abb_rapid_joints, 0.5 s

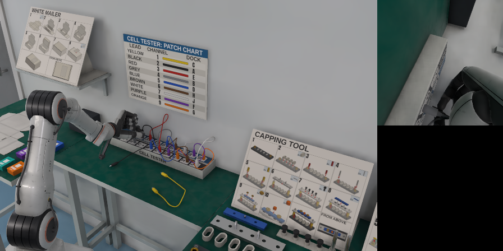R joints -7 27 109 -158 37 73, 817 -29 72, 60 -70 -39, 76 65 1, 0, tips 24 52 155, 26 78 157, 9 64 89, -14 61 79, -31 59 72. Torso joints 380. Base. Camera -620 -691 983, 83 26 -49, 29 -96 -1
MoveAbsJ [-6.5,27.4,109.0,-158.2,37.0,73.0], vmax, fine, tool0;
g_MoveTo 0.0;
Set_thumb [24.1,52.2,155.0];
Set_index [25.9,78.3,157.1];
Set_middle [9.2,64.0,89.0];
Set_ring [-14.3,61.1,79.1];
Set_little [-31.2,59.2,72.0];
Set_torso [380.0];
Set_base [0.0,0.0,0.0];

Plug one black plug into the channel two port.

MoveAbsJ [-6.3,28.0,108.6,-158.8,37.1,73.5], vmax, fine, tool0;
Set_thumb [25.0,59.5,151.6];
Set_index [28.0,71.0,153.4];
Set_middle [9.2,63.9,89.2];
Set_ring [-14.7,61.7,79.3];
Set_little [-30.3,58.8,72.2];
